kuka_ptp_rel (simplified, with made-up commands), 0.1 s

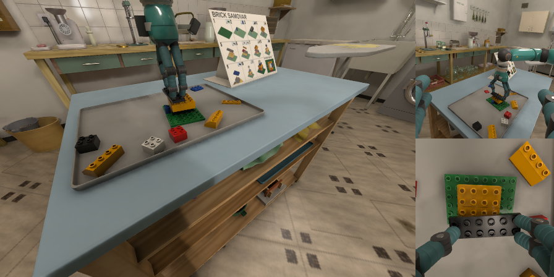R joints 80 70 -58 107 -94 90 71, 478 -255 871, -1 -1 -100, -96 29 0, 66, tips 0 -39 145, 12 44 147, -12 44 147. L joints 21 52 31 141 -72 55 -104, 377 175 1136, 46 -89 -7, -89 -46 4, 126, tips 0 75 145, 12 -74 147, -12 -74 147. Torso joints 433. Base. Head -46 38. Camera 163 -62 981, 55 -57 -61, -72 -70 0

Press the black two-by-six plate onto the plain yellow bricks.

R: PTP_REL {A1 -0.85, A2 0.88, A3 0.28, A4 -0.04, A5 0.02, A6 -0.84, A7 0.53}
R: GRIP(51.2)
R: SET_thumb({thumb_x 0.0, thumb_y 2.0, thumb_z -1.0})
R: SET_index({index_x 0.0, index_y -2.0, index_z -0.2})
R: SET_middle({middle_x 0.0, middle_y -2.0, middle_z 0.0})
L: PTP_REL {A1 0.01, A2 0.02, A3 0.00, A4 0.04, A5 -0.03, A6 -0.02, A7 0.05}
